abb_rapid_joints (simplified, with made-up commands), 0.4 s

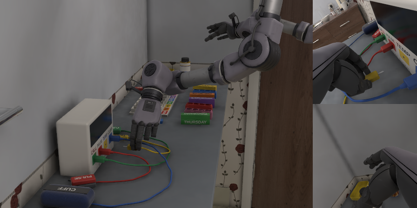R joints -13 4 116 143 31 -75, 520 -226 261, 87 27 -42, 39 -89 23, 96, tips 15 -12 123, 26 105 124, 5 106 125, -16 106 122, -40 102 103. L joints -6 19 77 -20 -85 126, 310 539 49, 11 12 -99, 48 -88 -6, 8, tips 14 -35 124, 22 -60 126, 5 -56 125, -12 -43 56, -28 -39 52. Torso joints 624. Base. Camera -430 1417 541, 58 -76 -31, -80 -60 -1
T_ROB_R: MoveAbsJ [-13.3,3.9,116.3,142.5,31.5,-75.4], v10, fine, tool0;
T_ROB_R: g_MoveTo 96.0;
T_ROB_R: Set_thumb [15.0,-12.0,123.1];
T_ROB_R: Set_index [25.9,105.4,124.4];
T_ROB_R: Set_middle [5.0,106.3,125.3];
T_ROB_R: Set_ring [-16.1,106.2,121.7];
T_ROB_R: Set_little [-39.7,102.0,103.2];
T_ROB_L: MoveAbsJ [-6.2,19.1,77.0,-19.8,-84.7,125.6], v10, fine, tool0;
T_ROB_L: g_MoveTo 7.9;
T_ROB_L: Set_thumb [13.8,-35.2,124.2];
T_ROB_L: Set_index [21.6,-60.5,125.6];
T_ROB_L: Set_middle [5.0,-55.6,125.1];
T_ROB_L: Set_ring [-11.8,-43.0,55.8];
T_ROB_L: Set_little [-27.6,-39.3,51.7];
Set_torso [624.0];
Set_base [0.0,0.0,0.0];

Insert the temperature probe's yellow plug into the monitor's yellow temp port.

T_ROB_L: MoveAbsJ [-4.5,20.6,76.0,-18.3,-84.6,123.5], v50, fine, tool0;
T_ROB_L: g_MoveTo 0.0;
T_ROB_L: Set_thumb [19.7,-73.5,103.5];
T_ROB_L: Set_index [19.6,-38.5,116.5];
T_ROB_L: Set_middle [5.0,-37.7,114.3];
T_ROB_L: Set_ring [-11.6,-43.1,55.8];
T_ROB_L: Set_little [-27.5,-40.2,50.8];
Set_base [0.1,0.0,0.0];
